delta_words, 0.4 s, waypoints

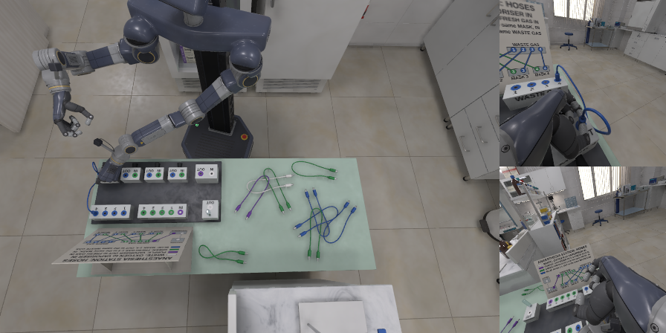R -518 802 431, 66 65 -38, -50 0 -87, 14, tips 17 27 107, 18 67 108, 6 44 74, -10 40 66, -22 39 60. L -637 1153 390, -67 73 10, 16 1 99, 3, tips 16 -34 106, 19 -58 109, 6 -45 62, -10 -43 56, -22 -42 51. Base. Camera 1963, 4 93 36, 100 -4 0

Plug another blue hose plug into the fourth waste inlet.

R right 0 open 1t501499499m500500500r500500500l500500500 L right 1 up 1 tipaway 0 open 3t500503501i501497500m500500500r500500500l500500500 B500500500
